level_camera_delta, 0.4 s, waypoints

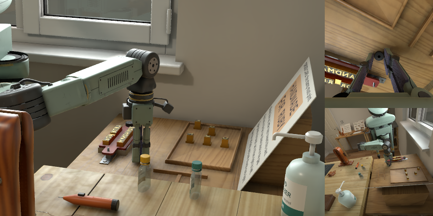R -39 564 1339, 0 100 0, 18 0 -98, 28. Base. Camera 585, 1 31 95, 100 -4 0

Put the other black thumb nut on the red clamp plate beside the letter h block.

R500500500500500500491 B500500500
